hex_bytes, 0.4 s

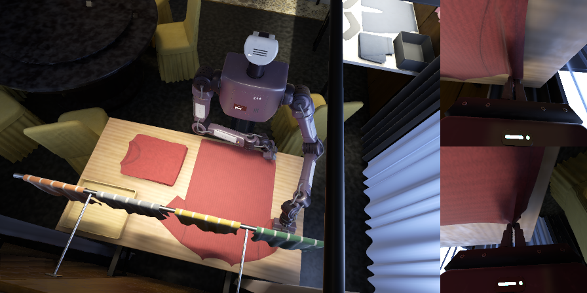R 391 1417 648, 50 86 -11, 21 0 98, 5. L 364 1390 169, -12 82 -57, 98 0 -20, 3. Base. Camera 2265, 4 89 45, 100 -4 0

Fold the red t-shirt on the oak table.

8327FE6F77FD7D9805F187286B16D3800800800F34800800800
